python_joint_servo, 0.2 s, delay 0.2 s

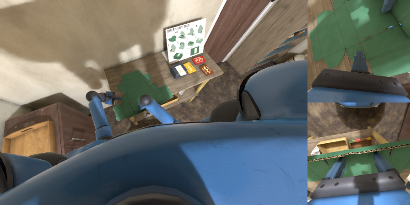R joints -33 -5 104 -5 -89 23, 399 -32 830, 20 3 -98, -16 99 0, 83. L joints 9 7 90 36 -92 56, 507 153 864, 15 -57 -81, -85 34 -40, 0. Torso joints 734. Base. Head -16 67. Camera 85 -17 1635, 38 -11 -92, -28 -96 0
right.servo_j([-0.572, -0.082, 1.818, -0.083, -1.550, 0.400])
right.gripper.move(0.083)
left.servo_j([0.164, 0.119, 1.573, 0.629, -1.614, 0.970])
left.gripper.move(0.000)
torso.move(0.734)
base.move(0.000, 0.000, 0.000)
head.move(-0.279, 1.170)

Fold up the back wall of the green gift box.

right.servo_j([-0.640, -0.211, 1.810, -0.208, -1.212, 0.512])
left.servo_j([0.344, 0.181, 1.349, 0.924, -1.515, 1.181])
